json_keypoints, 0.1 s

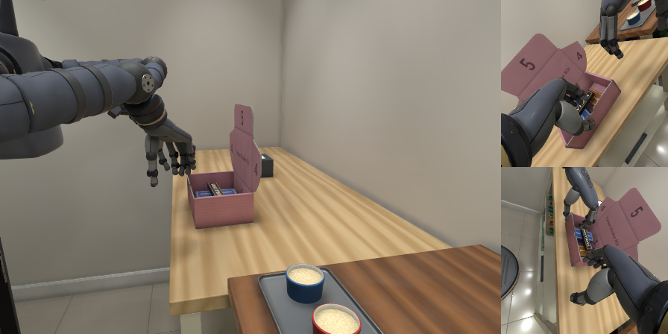R 402 -214 169, 0 0 -100, 57 82 0, 72, tips 15 3 125, 21 91 125, 4 90 125, -12 91 122, -28 90 109. L 428 -34 147, 15 -8 -98, -87 46 -17, 39, tips 15 -20 124, 21 -73 125, 4 -73 125, -13 -74 122, -27 -76 109. Base. Camera 404 -914 357, 25 94 -25, 96 -26 0
{"right": {"points": [402.5, -214.4, 289.1, 375.6, -252.2, 169.1, 428.6, -176.4, 169.0], "thumb": [15.4, 3.0, 124.8], "index": [21.4, 90.9, 125.4], "middle": [4.3, 90.1, 124.9], "ring": [-12.4, 91.3, 121.6], "little": [-27.5, 90.4, 108.8]}, "left": {"points": [409.4, -24.4, 265.0, 402.4, -20.5, 141.7, 453.4, -47.6, 151.9], "thumb": [14.6, -19.6, 124.0], "index": [20.9, -73.3, 125.1], "middle": [3.6, -73.2, 125.4], "ring": [-12.8, -74.4, 122.0], "little": [-27.2, -75.9, 108.9]}, "base": [0.0, 0.0, 0.000]}

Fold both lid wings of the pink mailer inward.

{"right": {"points": [402.9, -216.5, 288.9, 374.8, -255.6, 168.4, 432.1, -174.9, 169.5], "thumb": [15.4, -2.0, 124.8], "index": [21.4, 95.9, 125.4], "middle": [4.3, 96.1, 125.9], "ring": [-12.4, 96.3, 121.6], "little": [-27.5, 96.4, 105.8]}, "left": {"points": [409.4, -24.5, 265.1, 399.9, -19.4, 141.3, 455.7, -49.0, 152.4], "thumb": [14.6, -15.6, 124.0], "index": [20.9, -78.3, 125.1], "middle": [3.6, -78.2, 125.4], "ring": [-12.8, -78.4, 122.0], "little": [-27.2, -80.9, 108.9]}}
